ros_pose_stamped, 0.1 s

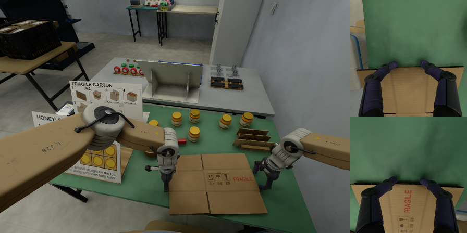R 412 -337 20, -1 0 -100, -99 -17 1, 50, tips 0 -34 146, 0 33 147. L 335 92 19, -1 6 -100, 99 17 0, 50, tips 0 34 146, 0 -33 147. Base. Camera 97 11 715, 68 11 -72, 16 -99 0
right_pose: {position: {x: 0.4116, y: -0.3370, z: 0.0198}, orientation: {x: 0.765, y: -0.644, z: -0.004, w: 0.001}}
right_gripper: {position: 0.0499}
right_thumb: {thumb_x: 0.0000, thumb_y: -0.0337, thumb_z: 0.1461}
right_index: {index_x: 0.0000, index_y: 0.0327, index_z: 0.1466}
left_pose: {position: {x: 0.3353, y: 0.0916, z: 0.0186}, orientation: {x: -0.644, y: -0.765, z: -0.018, w: 0.023}}
left_gripper: {position: 0.0500}
left_thumb: {thumb_x: 0.0000, thumb_y: 0.0337, thumb_z: 0.1459}
left_index: {index_x: 0.0000, index_y: -0.0329, index_z: 0.1467}
base: {forward: 0.0000, left: 0.0000, turn_left: 0.000}

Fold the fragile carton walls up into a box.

right_pose: {position: {x: 0.4109, y: -0.3311, z: 0.0168}, orientation: {x: 0.765, y: -0.644, z: -0.002, w: -0.001}}
right_thumb: {thumb_x: 0.0000, thumb_y: -0.0337, thumb_z: 0.1464}
right_index: {index_x: 0.0000, index_y: 0.0330, index_z: 0.1470}
left_pose: {position: {x: 0.3359, y: 0.0872, z: 0.0152}, orientation: {x: -0.644, y: -0.765, z: -0.012, w: 0.017}}
